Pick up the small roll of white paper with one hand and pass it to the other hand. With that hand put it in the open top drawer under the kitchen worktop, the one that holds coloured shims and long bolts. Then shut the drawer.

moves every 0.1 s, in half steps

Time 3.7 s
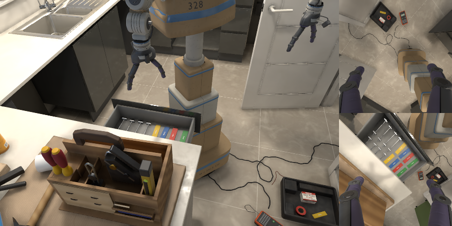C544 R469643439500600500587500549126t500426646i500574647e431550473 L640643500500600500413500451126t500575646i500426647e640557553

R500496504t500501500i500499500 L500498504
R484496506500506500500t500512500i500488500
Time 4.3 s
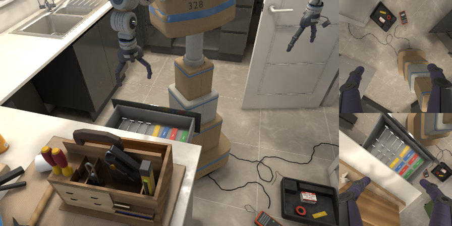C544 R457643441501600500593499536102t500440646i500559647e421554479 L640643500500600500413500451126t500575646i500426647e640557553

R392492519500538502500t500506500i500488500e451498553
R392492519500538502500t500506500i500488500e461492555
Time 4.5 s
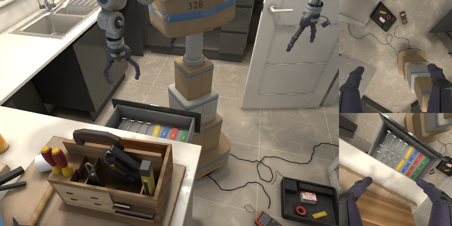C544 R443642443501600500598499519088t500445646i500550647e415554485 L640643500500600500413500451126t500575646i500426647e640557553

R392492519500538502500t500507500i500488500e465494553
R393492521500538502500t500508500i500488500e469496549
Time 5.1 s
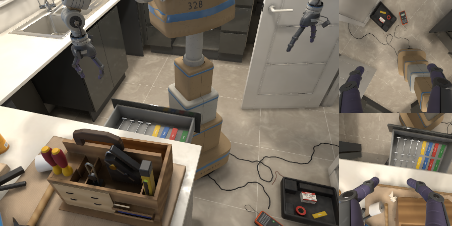C544 R410641449501600500598499480056t500460646i500531647e406553500 L640643500500600500413500451126t500575646i500426647e640557553

R442494514500520502500t500512500
R464494509500512502500t500501500i500498500
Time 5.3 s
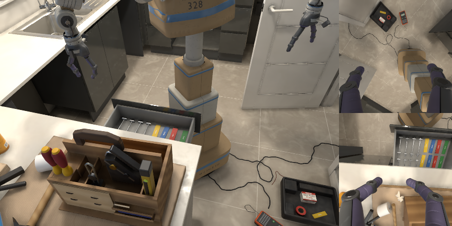C544 R405641450501600500597499474047t500467646i500529647e405553502 L640643500500600500413500451126t500575646i500426647e640557553

Rt500508498i500484496
Rt500505500i500499500
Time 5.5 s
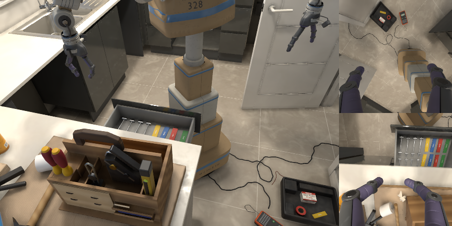C544 R404641450501600500596500473038t500469645i500523645e405553502 L640643500500600500413500451126t500575646i500426647e640557553

R502496504498500502500t500511498i500488497
Rt500501501i500506502
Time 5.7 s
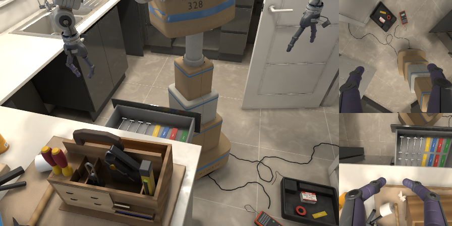C544 R404641450500600500596500473030t500474645i500520645e405553502 L640644500500600500413500451126t500575646i500426647e640557553

Rt500499501
hold
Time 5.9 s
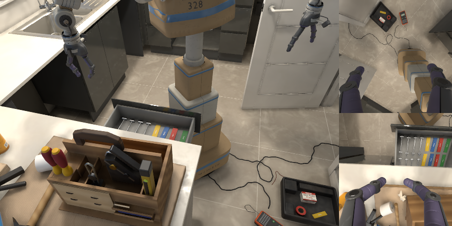C544 R404641450500600500596500473037t500472646i500526647e405553502 L640643500500600500413500451126t500575646i500426647e640557553

hold
hold
R502496506
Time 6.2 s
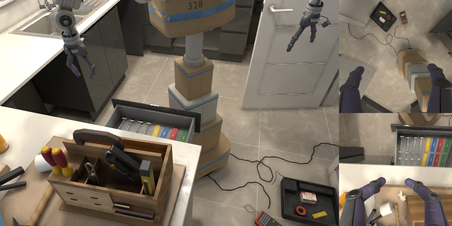C544 R404641450500600500596500473039t500472646i500527647e405553502 L640643500500600500413500451126t500575646i500426647e640557553

R502494506
hold
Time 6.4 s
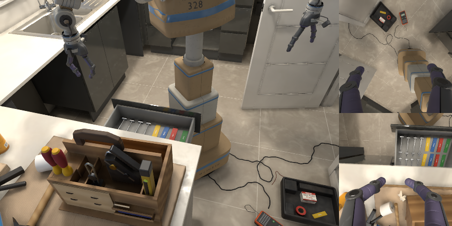C544 R404641450500600500596500473039t500472646i500527647e405553503 L640643500500600500413500451126t500575646i500426647e640557553

hold
hold
R502500504 L500500504
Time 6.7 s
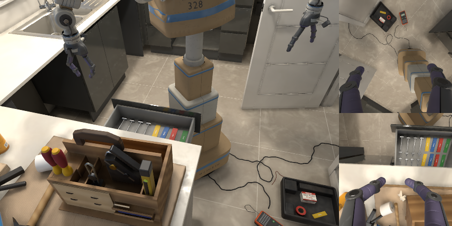C544 R404640450500600500596500473039t500472646i500527647e405553503 L640643500500600500413500451126t500575646i500426647e640557553

R502504504e502510494 L500504504e500510496
R500512504e502518494 L500512504e500520496
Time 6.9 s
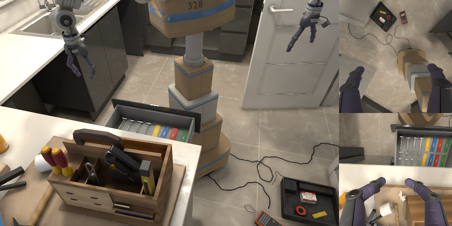C544 R404641450500600500596500473039t500472646i500527647e405553503 L640644500500600500413500451126t500575646i500426647e640558553

R500520504e502526494 L502522504e500530496
R500526504e500534494 L502528504e500534496
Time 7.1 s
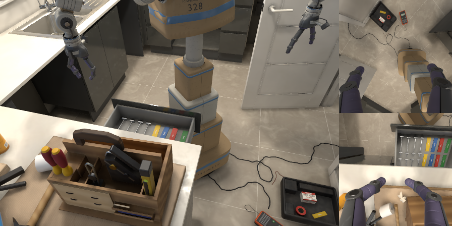C544 R404644450500600500596500473039t500472646i500527647e405556503 L640646500500600500413500451126t500575646i500426647e640561553

R502532504500500500500e500540494 L500534504e500540496
R500540504e500544494 L500540502e500546496
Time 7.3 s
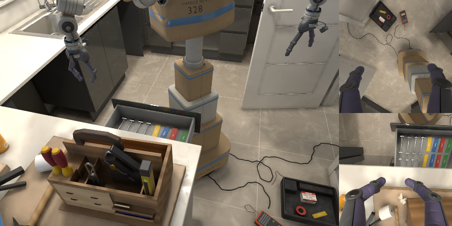C544 R404647450500600500596500473039t500472646i500527647e405560503 L640650500500600500413500451126t500575646i500426647e640565553

R500548504e500550494 L500550504e502552494
R500548504e498550494 L500550504e502552496
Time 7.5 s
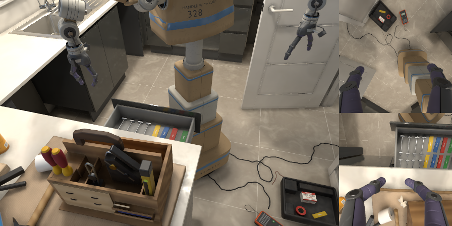C544 R404652450500600500596500473039t500472646i500527647e405565502 L640655500500600500413500451126t500575646i500426647e641570552

R500544504e500548494 L500544504e500550496
R500540504e502546496 L500542502e500548496
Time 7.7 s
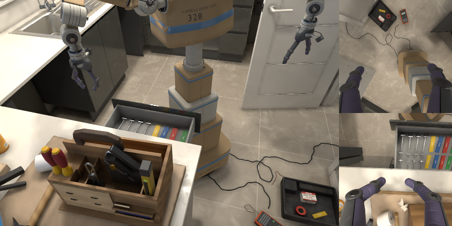C544 R404658450500600500596500473039t500472646i500527647e404570502 L640661500500600500413500451126t500575646i500426647e641575552

R502538504e502546496 L502542504e500546496
R502540504e500546496 L502542504e500546496
